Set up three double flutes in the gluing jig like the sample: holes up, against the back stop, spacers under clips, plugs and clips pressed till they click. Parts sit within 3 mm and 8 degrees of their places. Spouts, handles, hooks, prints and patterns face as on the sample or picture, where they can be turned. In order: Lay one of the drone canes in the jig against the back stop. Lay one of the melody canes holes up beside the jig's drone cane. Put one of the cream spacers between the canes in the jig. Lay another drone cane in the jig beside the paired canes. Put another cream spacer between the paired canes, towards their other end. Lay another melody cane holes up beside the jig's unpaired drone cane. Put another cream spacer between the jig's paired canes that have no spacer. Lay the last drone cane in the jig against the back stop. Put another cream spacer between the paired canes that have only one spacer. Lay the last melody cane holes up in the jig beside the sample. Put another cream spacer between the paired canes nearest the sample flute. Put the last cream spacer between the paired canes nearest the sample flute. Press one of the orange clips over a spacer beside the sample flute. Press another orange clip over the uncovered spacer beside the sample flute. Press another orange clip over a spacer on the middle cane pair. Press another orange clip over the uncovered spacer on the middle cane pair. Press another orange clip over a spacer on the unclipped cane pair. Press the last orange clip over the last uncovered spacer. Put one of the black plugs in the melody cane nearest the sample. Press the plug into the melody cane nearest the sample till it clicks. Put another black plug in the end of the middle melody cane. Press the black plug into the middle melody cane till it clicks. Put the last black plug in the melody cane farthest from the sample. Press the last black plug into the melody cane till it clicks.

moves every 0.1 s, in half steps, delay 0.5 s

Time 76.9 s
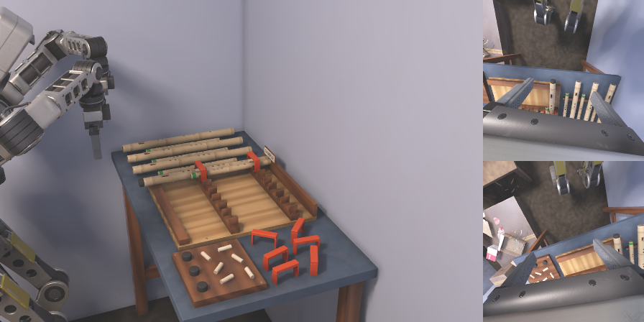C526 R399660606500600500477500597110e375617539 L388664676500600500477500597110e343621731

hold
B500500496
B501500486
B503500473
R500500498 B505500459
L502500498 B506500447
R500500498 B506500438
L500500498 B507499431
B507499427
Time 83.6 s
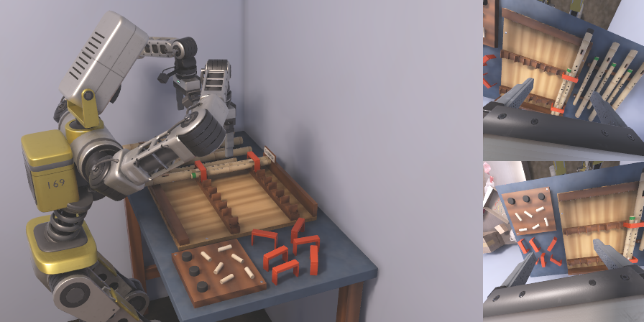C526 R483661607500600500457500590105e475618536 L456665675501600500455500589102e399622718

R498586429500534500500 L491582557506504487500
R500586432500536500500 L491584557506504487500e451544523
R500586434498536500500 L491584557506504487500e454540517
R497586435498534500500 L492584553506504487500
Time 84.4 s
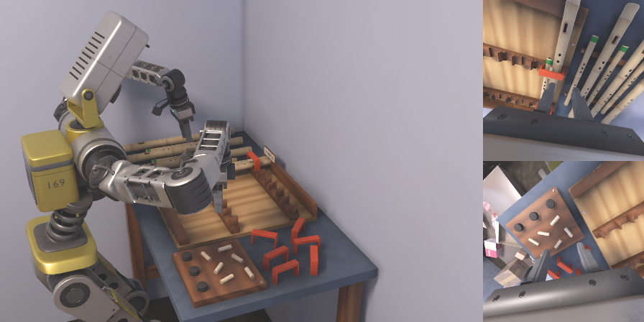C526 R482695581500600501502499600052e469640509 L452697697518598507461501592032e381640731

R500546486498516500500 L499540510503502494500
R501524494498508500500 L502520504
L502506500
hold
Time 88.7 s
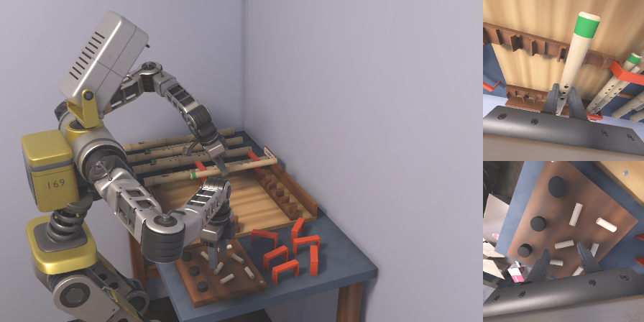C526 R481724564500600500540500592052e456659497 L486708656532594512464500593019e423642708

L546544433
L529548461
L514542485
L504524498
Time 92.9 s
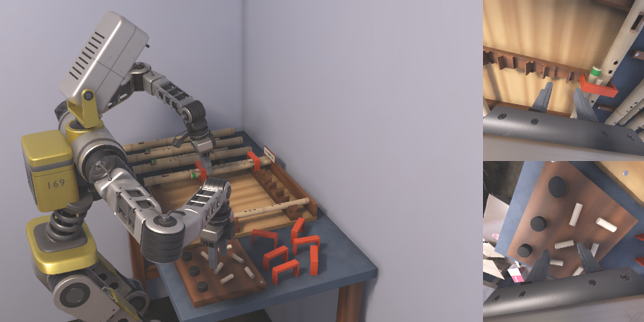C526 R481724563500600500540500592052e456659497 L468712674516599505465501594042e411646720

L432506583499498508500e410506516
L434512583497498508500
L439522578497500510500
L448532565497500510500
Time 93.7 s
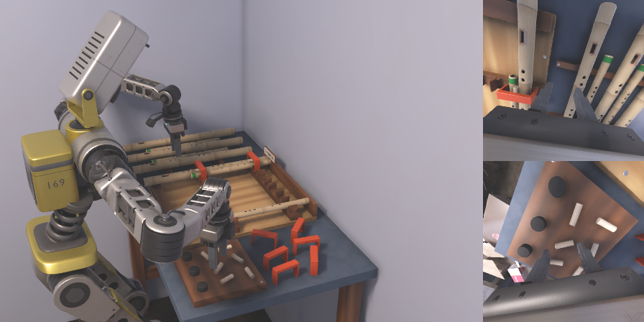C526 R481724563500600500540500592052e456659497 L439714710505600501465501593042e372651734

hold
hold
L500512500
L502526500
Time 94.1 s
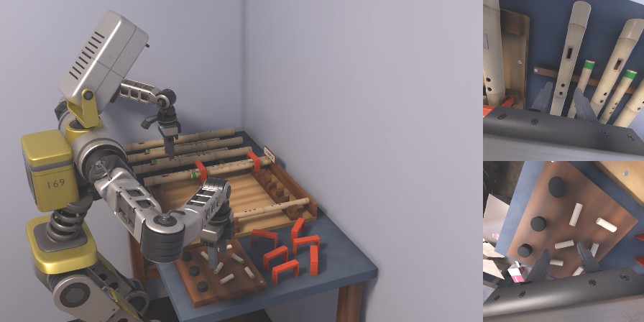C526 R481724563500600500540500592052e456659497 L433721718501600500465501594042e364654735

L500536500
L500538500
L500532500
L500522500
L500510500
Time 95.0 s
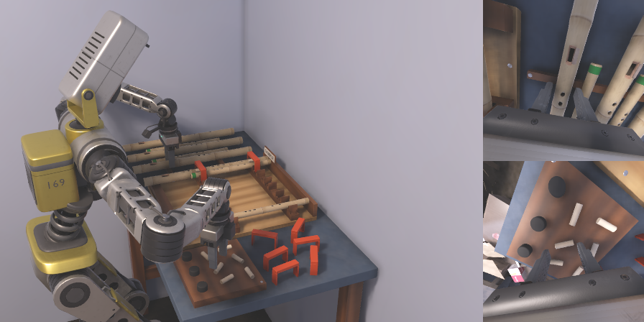C526 R481724564500600500540500592052e456659497 L433731718500600500465500594042e366657735

hold
hold
hold
hold
hold
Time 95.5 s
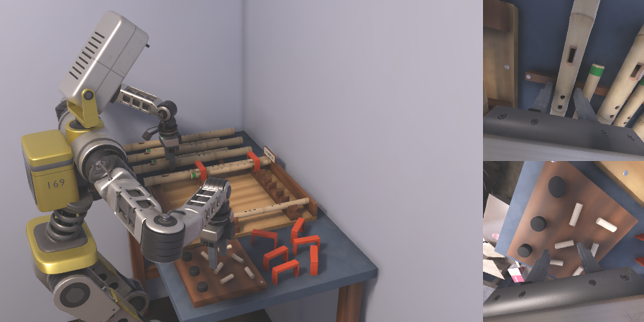C526 R481724563500600500540500592052e456659497 L433732718500600500465500594042e366657735

L500498500500500500490
L500484500
L502466498
L505442491e500478498
L508426479
L520426452
L530440427
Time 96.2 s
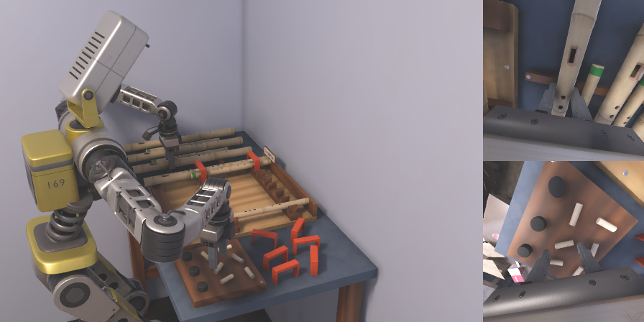C526 R481724564500600500540500592052e456659497 L433732718500600500465500594029e366657735

L536460410
L539476402500500500500
L542490398e593480482
L542498398e595480475
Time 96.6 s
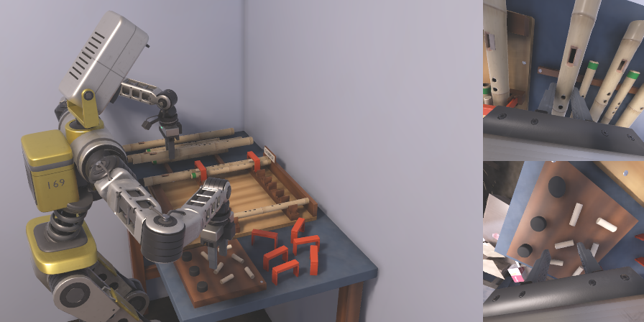C526 R481724563500600500540500592052e456659497 L434721716500600500465500594029e366653735

L542500398e594484468
L542500398e595486459
L542500398
L542498400
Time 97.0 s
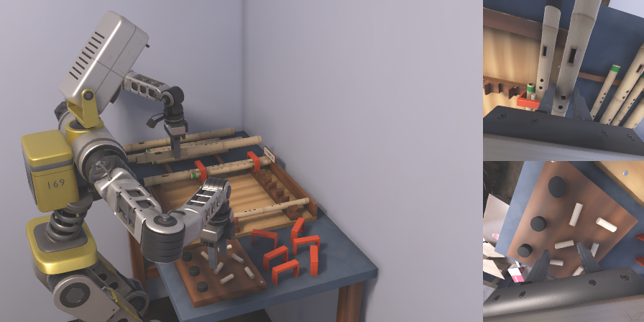C526 R481724563500600500540500592052e456659497 L441711698500600500465499593029e379649733

L542498400
L542500400
L542500398
L542500398e570496417
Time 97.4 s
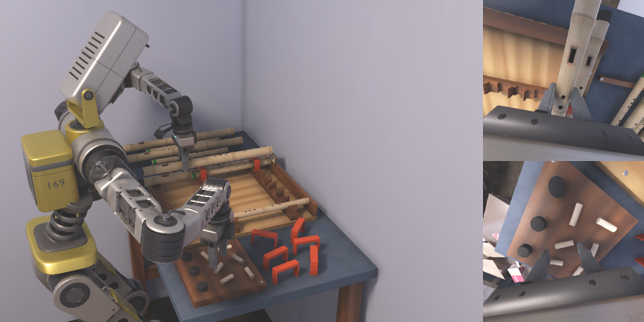C526 R481724564500600500540500592052e456659497 L451711673499600500464499593029e401645726

L542502398
L542504400
L539512406
L534518415500498498500
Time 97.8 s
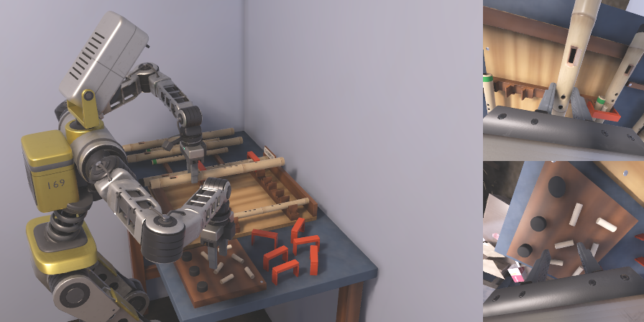C526 R481724564500600500540500592052e456659497 L459711654499600500464499593029e419645713

L525526442
L514528469
R500500502 L505518491
hold
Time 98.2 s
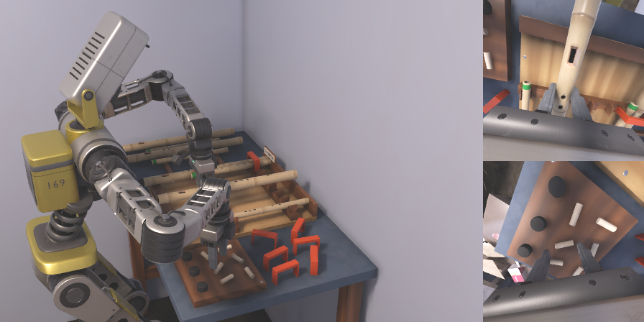C526 R481724563500600500540500592052e456659497 L468712632499600500464499593029e434645694

hold
hold
R500514502500498500500 L500512500
R502528502 L502526500
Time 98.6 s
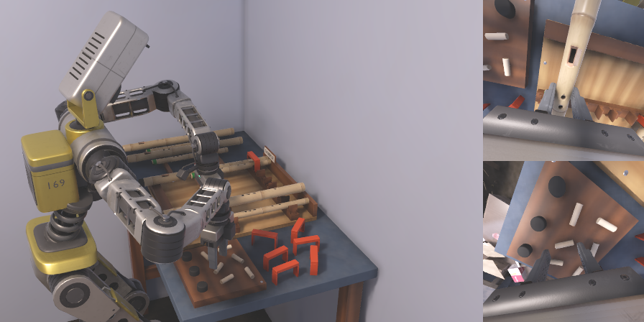C526 R481724563500600500540500592052e456659497 L473717618500600501464499593029e439649680

R502530502500498500500 L502536500
R500524502 L500536500
R498514500 L500530500
R500504500 L502522500
L504510502
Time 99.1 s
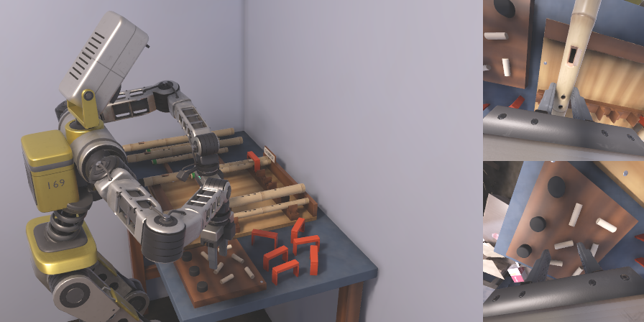C526 R481725564500600500540500592052e457659497 L473718618500600500464500593029e440650680

L507504505
hold
hold
hold
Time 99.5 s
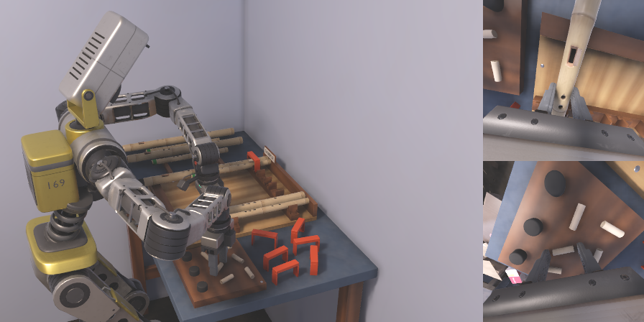C526 R482730564500600500539500592052e458658498 L473726618500600501464499593029e440654680

R500500500500500500481 L504500502500500500511
hold
hold
hold
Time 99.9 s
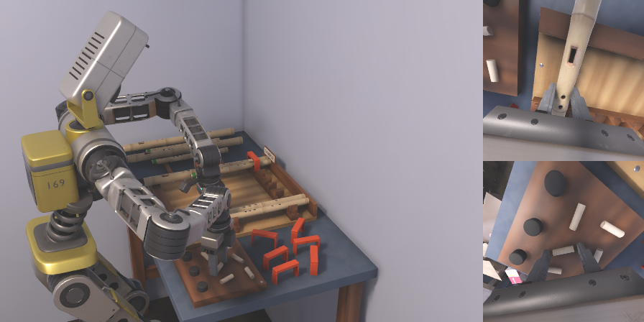C526 R482730564500600500539500592052e458658498 L474727618500600500464500593029e440655679

L498490500
R500500500500500500493 L500476500
R500496500500500500504 L499458508500500498500
R500490500 L495440524
R500478502500502500500 L488440551500500496500
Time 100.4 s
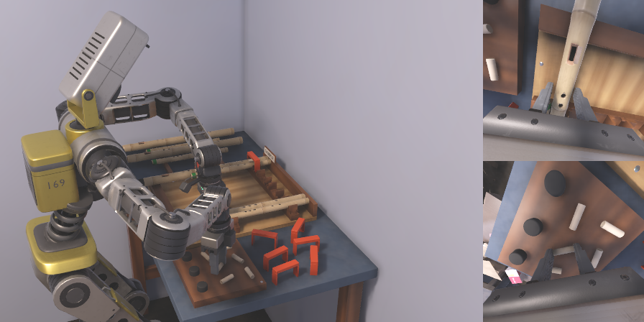C526 R482730564500600500539500592039e458658498 L475727619500600500464500593040e440655679

R500466502500508500500 L481456580500500496500
R503456510500516500500 L477476600502500496500e454472587
R503452525500524500500e523484513 L476488606
R505454541500528500500e539478525 L476496608502500498500
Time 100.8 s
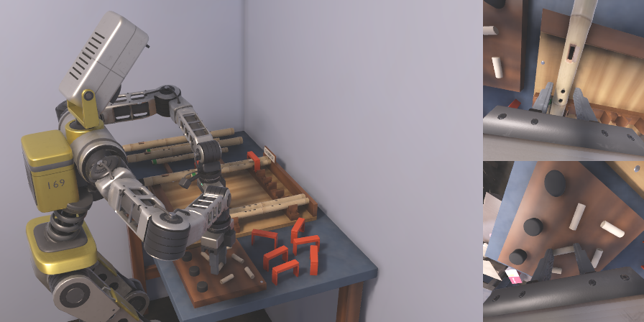C526 R482730564500600500539500592039e458658498 L474723619500600500464500593040e440652681

R506462555500528500500 L476500608502500496500
R509472565500528500500 L476500608
R510482570500528500500 L476502608502500498500
R510488572502526500500 L476500608502500496500
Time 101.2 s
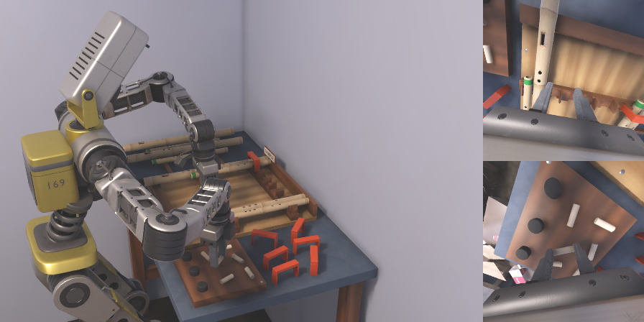C526 R482725564500600500543500590039e457658498 L471713632503600501464500593040e433645695

R508494573502524500500 L476500606
R508496573500524500500 L476500606502500498500e418502549
R510500572500524500500 L476500608502500496500e417500541
R510500572502524500500 L476500608
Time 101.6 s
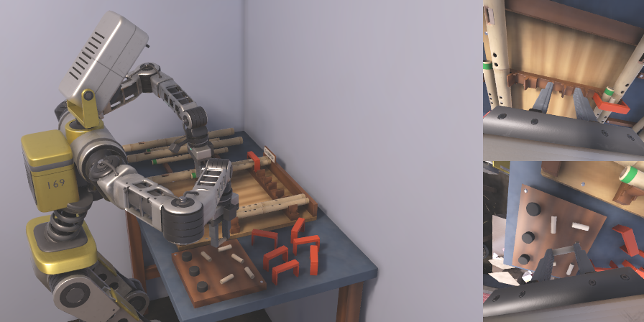C526 R483715576500600500562500578039e468652506 L466712658506600502464500593040e419644713

R510500572502522498500 L476500608502500498500
R510502572500522498500e526482571 L476500608502500496500
R508504569500522500500 L476502608502500496500
R507504563500522500500 L476504608502500496500
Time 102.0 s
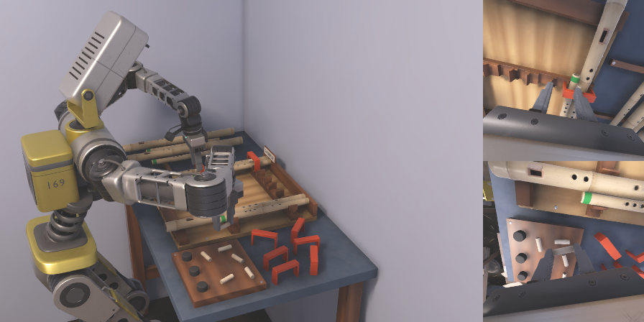C526 R485713590500600500574500567039e480646521 L461712678508600503464500593040e402646726

R508506553500518500500 L476512606502500496500
R505506541502514500500 L477524598502500496500
R503508527502512500500 L480540586502500496500
R502508514500508498500 L487546561
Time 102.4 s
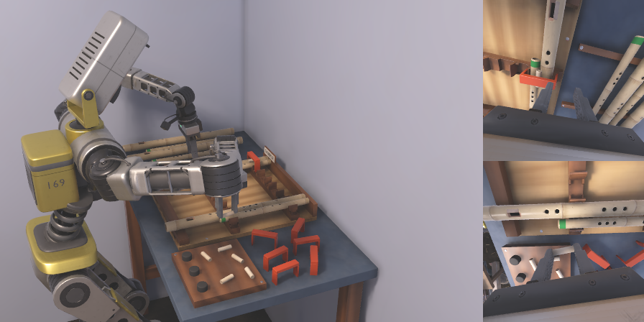C526 R487713605500600500585500553039e487642537 L456712702511599504465500594040e384648732

L494544532502500498500
R502502500500500500500 L499532512e500502500
L500516502
R500500500 L502502498500500498500
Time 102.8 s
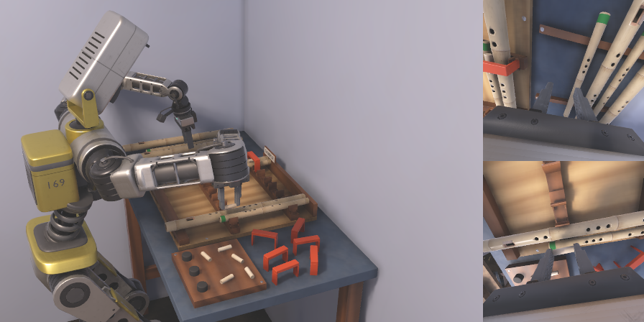C526 R489714618500600500592500540039e490642549 L451714725514599505465500594040e372652735

hold
hold
R500512500 L500512500500500500492
R500524498 L498524500
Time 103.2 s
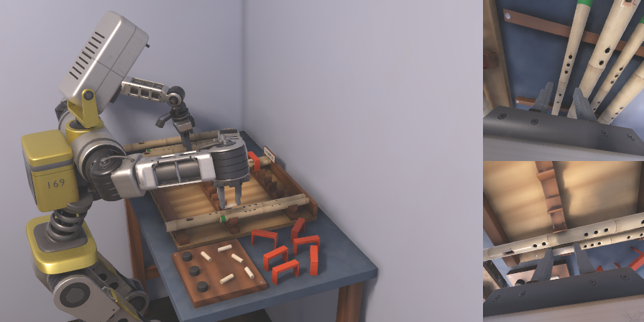C526 R489716621500600500593500536039e490642551 L448724736515599506465500594040e369655735

R500526498 L498534500
R500518500 L500534498
R500510500 L500530500
L500520500
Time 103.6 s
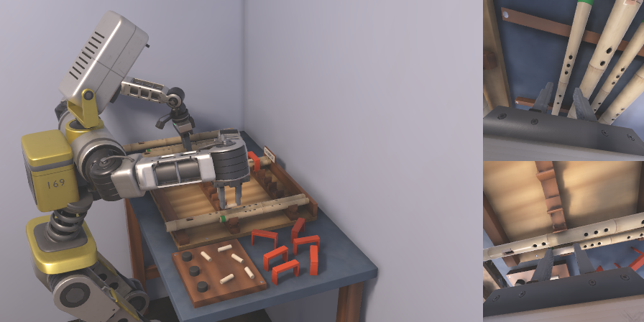C526 R489716621500600500593500536039e490642551 L449725736516598506465500594040e369654735

R500500500 L500510500
hold
hold
hold
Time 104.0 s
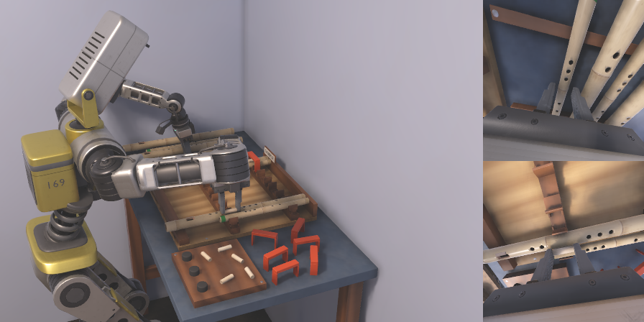C526 R489720621500600500593500536039e491645551 L448731736516598506465500594032e370656735

R500500500500500500513 L500500500500500500480
hold
hold
hold
R500494500
